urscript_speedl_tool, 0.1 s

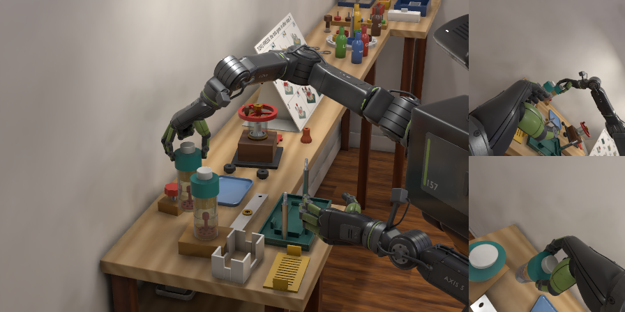R -117 785 1675, 0 100 -1, -100 0 0, 56, tips 13 12 124, 24 82 125, 7 83 126, -10 43 56, -22 42 51. L 180 763 1405, -17 1 99, 99 0 17, 66, tips 15 -6 124, 21 -87 125, 4 -87 125, -12 -88 121, -27 -90 109. Base. Camera 978, 0 43 90, 100 1 0

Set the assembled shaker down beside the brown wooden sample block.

speedl(in_tool([0.001, -0.002, 0.037, 0.00, 0.00, 0.00]), a=5) # right
rq_move(146) # right
set_thumb([0.000, 0.000, 0.000]) # right
set_index([0.000, 0.000, 0.000]) # right
set_middle([0.000, 0.000, 0.000]) # right
set_ring([0.000, 0.000, 0.000]) # right
set_little([0.000, 0.000, 0.000]) # right
speedl(in_tool([0.000, 0.000, 0.000, 0.00, 0.00, 0.00]), a=5) # left
rq_move(81) # left
set_thumb([0.000, 0.000, 0.000]) # left
set_index([0.000, 0.000, 0.000]) # left
set_middle([0.000, 0.000, 0.000]) # left
set_ring([0.000, 0.000, 0.000]) # left
set_little([0.000, 0.000, 0.000]) # left
set_base([0.000, 0.000, 0.00])
